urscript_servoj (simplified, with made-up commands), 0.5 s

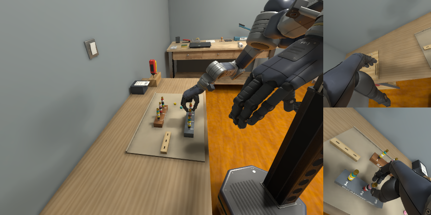R joints 70 35 -97 114 5 -84 55, 447 -213 924, 0 0 -100, 95 -32 -1, 17, tips 14 31 124, 23 62 126, 6 63 126, -10 40 66, -22 40 58. L joints -49 96 61 117 -74 -98 -63, 442 230 1207, 0 0 -100, -100 0 0, 96, tips 15 12 123, 21 -106 124, 4 -106 125, -13 -107 122, -28 -104 102. Torso joints 663. Base. Camera 669 457 1402, -9 -83 -55, -98 15 -8
right: servoj([1.2301, 0.6082, -1.6974, 1.9815, 0.0958, -1.4691, 0.9625])
right: rq_move(210)
right: set_thumb([0.014, 0.031, 0.124])
right: set_index([0.023, 0.062, 0.126])
right: set_middle([0.006, 0.063, 0.126])
right: set_ring([-0.010, 0.040, 0.066])
right: set_little([-0.022, 0.040, 0.058])
left: servoj([-0.8559, 1.6796, 1.0634, 2.0337, -1.2952, -1.7164, -1.1042])
left: rq_move(0)
left: set_thumb([0.015, 0.012, 0.123])
left: set_index([0.021, -0.106, 0.124])
left: set_middle([0.004, -0.106, 0.125])
left: set_ring([-0.013, -0.107, 0.122])
left: set_little([-0.028, -0.104, 0.102])
set_torso([0.663])
set_base([0.000, 0.000, 0.0000])

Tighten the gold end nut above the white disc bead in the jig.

right: servoj([1.3510, 1.0487, -1.8007, 1.8406, 1.0703, -0.8664, -0.0956])
right: set_thumb([0.014, 0.030, 0.124])
right: set_ring([-0.010, 0.040, 0.065])
right: set_little([-0.021, 0.039, 0.060])
left: servoj([-0.8547, 1.6798, 1.0633, 2.0317, -1.2952, -1.7160, -1.1035])
